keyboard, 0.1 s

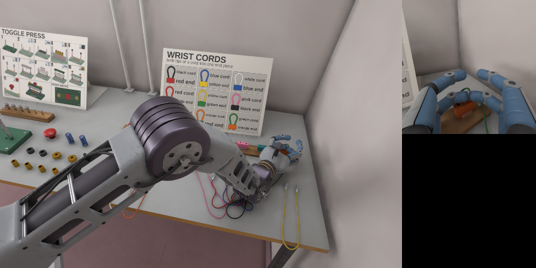R 331 556 573, 68 0 73, 73 -1 -68, 18, tips 19 -11 141, 18 23 146, -18 9 131, -18 -8 130. Camera 622, 2 67 74, 100 -3 0

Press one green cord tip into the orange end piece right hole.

> x1
